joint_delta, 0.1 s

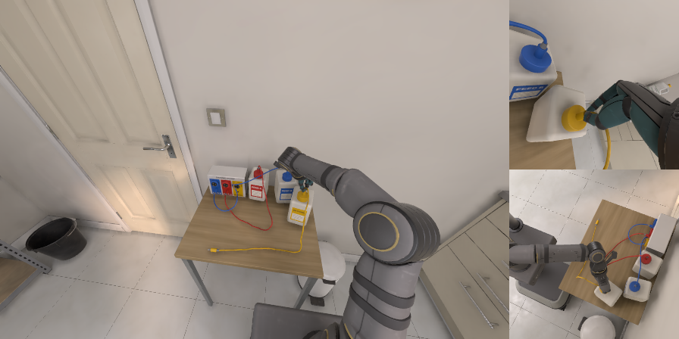R joints 22 29 49 89 118 -74 -89, 540 29 206, -5 -6 -100, 64 -77 1, 0, tips 12 31 104, 14 46 105, 6 38 53. Torso joints 515. Base. Camera 22 170 699, 78 10 -62, 13 -99 0

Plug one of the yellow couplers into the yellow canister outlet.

R496512494509495508510500t504523490i504479489m500500501 T499 B500500500
